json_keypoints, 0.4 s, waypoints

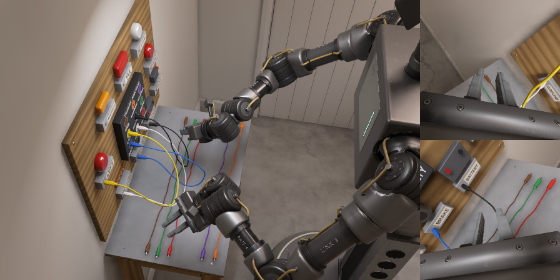R 651 -104 1018, 69 -35 -64, -63 -72 -29, 23. L 611 288 1040, 68 39 -63, 65 -72 25, 23. Base. Camera 389 861 2198, 12 -62 -78, -98 -20 1
{"right": {"points": [568.0, -62.7, 1094.3, 664.3, -88.7, 1024.2, 637.4, -119.7, 1011.9]}, "left": {"points": [529.6, 241.2, 1114.7, 624.6, 272.7, 1045.1, 596.8, 303.5, 1034.4]}, "base": [0.0, 0.0, 0.000]}

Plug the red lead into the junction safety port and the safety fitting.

{"right": {"points": [573.5, -127.2, 1004.2, 637.5, -196.6, 927.1, 599.5, -216.2, 925.0]}, "left": {"points": [541.9, 170.5, 994.0, 609.6, 241.3, 921.4, 570.8, 257.9, 914.0]}}
